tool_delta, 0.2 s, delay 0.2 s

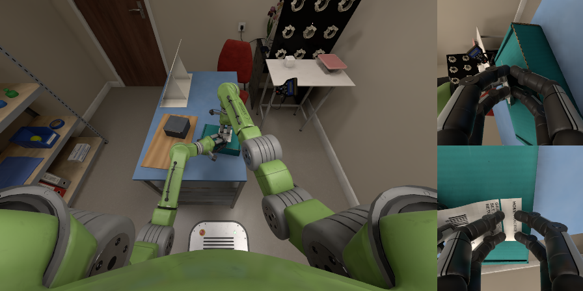R 42 646 520, 0 100 1, 19 -1 98, 13, tips 18 -15 147, 18 14 146, -18 14 146, -18 -15 146. L 21 632 428, 71 46 53, -37 89 -28, 0, tips 18 6 146, 18 -7 146, -18 -6 146, -18 7 146. Base. Head 0 57. Camera 1571, 0 84 54, 100 0 0

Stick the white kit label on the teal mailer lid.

R499498509501500500503t500500500i500503501m500501501r500500500 L500498500500500500501t500501499i500501499m500501499r500498499 B500500500
